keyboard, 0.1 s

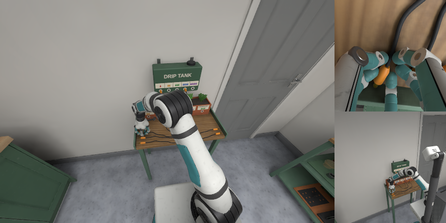R -188 716 522, -3 100 -5, -52 -6 -85, 20, tips 0 -18 147, 17 -5 147, 9 13 147, -10 16 148, -24 -9 146. Base. Camera 732, 0 68 73, 100 0 0

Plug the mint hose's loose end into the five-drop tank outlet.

> x12 thumb 0 1 0 index -1 1 -1 middle -1 -1 0 ring 2 -3 0
